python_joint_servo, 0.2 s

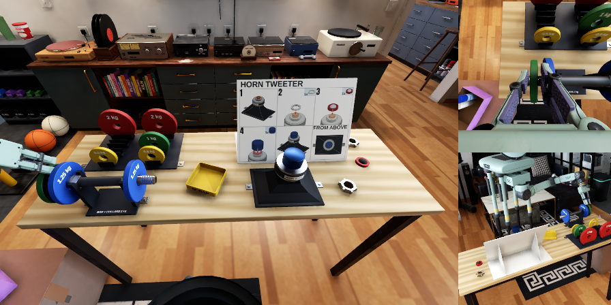R joints -93 92 69 96 80 79 10, 703 339 977, 51 -13 -85, -25 -97 0, 22. Torso joints 618. Base. Camera 235 -24 1351, 69 -21 -70, -30 -96 0
arm.servo_j([-1.626, 1.598, 1.210, 1.682, 1.405, 1.381, 0.176])
arm.gripper.move(0.022)
torso.move(0.618)
base.move(0.000, 0.000, 0.000)

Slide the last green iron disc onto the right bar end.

arm.servo_j([-1.598, 1.681, 1.183, 1.701, 1.409, 1.384, -0.011])
arm.gripper.move(0.032)
